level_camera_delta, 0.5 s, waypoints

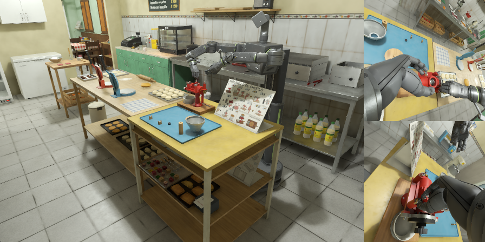R 107 532 1970, 0 100 1, 34 1 -94, 6, tips 12 27 105, 13 53 105, 5 37 63, -8 34 55, -18 33 50. L 187 408 1788, -41 30 86, 65 -57 51, 42, tips 13 -12 104, 20 -67 106, 6 -67 105, -8 -33 56, -18 -33 50. Base. Camera 765, -1 42 91, 100 3 0

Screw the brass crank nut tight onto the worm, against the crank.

R500500500499557500499t500500500i500499500m500500500r500501500l500500499 L499500499500500500501t500501500i500499500m500499500r500500500l500500500 B500500500
